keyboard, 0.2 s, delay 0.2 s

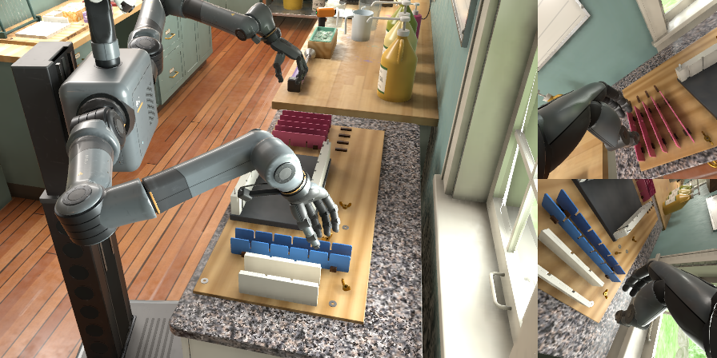R 106 692 837, 36 87 -34, 34 22 92, 39, tips 17 19 124, 26 74 125, 6 74 124, -15 74 121. L 71 659 1608, 0 100 0, -99 0 11, 39, tips 17 -19 123, 26 -74 125, 6 -74 124, -15 -74 121. Base. Camera 874, 0 55 84, 100 0 0

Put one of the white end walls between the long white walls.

R> a18 r2 w9 i5 q1 j6 x1
